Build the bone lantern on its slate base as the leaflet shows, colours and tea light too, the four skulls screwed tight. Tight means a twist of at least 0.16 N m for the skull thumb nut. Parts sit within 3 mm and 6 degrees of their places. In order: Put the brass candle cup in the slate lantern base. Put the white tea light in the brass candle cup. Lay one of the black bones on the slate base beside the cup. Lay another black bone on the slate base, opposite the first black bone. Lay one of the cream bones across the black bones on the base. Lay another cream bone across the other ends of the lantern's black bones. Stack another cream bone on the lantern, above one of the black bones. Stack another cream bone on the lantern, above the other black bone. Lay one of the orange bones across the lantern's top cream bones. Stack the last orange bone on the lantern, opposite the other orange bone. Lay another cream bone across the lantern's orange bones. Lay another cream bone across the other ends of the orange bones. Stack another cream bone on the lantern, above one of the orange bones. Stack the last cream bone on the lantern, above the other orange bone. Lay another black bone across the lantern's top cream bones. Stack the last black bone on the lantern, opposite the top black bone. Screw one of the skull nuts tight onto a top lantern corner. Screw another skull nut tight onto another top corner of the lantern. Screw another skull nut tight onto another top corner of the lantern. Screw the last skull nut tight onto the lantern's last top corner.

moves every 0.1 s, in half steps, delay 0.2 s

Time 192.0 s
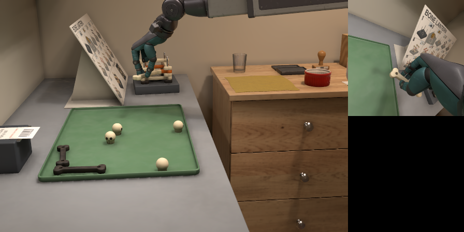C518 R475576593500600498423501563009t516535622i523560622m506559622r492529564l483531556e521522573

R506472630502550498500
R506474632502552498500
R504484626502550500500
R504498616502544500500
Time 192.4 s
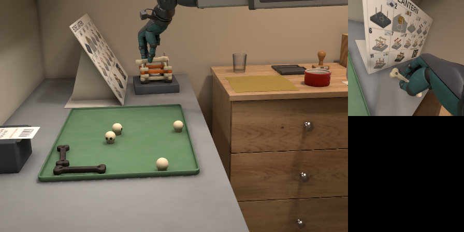C518 R476570620500600499450501587009t516535622i523560622m506559623r492529564l483531556e514517590

R504506596502536498500
R503510574502528498500
R501508544502518500500
R500504520
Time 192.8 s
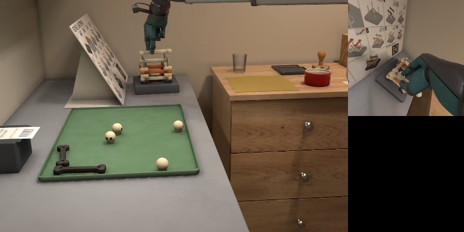C518 R477570644500600499480501598009t516535622i523560622m506559623r492529564l483531556e508517605

hold
hold
hold
R494510500500498500500
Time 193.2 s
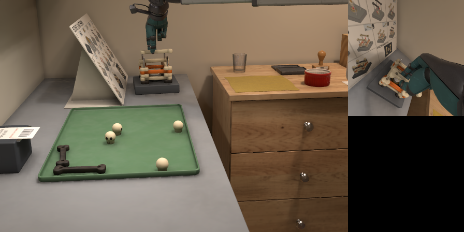C518 R477570646499600500484500599009t516535622i523560622m506559623r492529564l483531556e507518607

R492516500500496500500
R494516500
R498514500
R500514500
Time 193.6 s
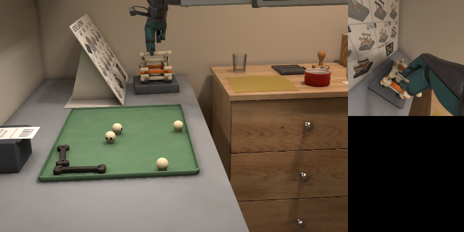C518 R476573646499600500482500598009t516535622i523560622m506559623r492529564l483531556e507520607

R500512502
hold
R500502500t499508497i499496499
hold
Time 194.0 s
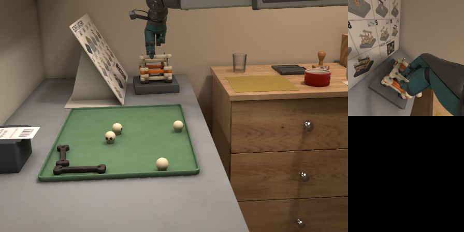C518 R476575646499600500482500598009t516535622i523560622m506559623r492529564l483531556e507522607

hold
R498516502
R498532502t500506498i500497499m500496499
R498536502t500502500i500499500m500499500r500500499
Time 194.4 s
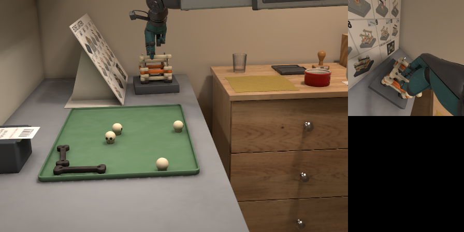C518 R476577646499600500482500598009t515535622i523559622m506559623r492529564l483531556e507523607

R500532500t500499500i500501500m500501500r500500501l500500501
R500518500r499500500l499500500
R500506500i500501500m500501500r500500499l500500499
Rt500499500i500501500m500501500r500500499l501500500
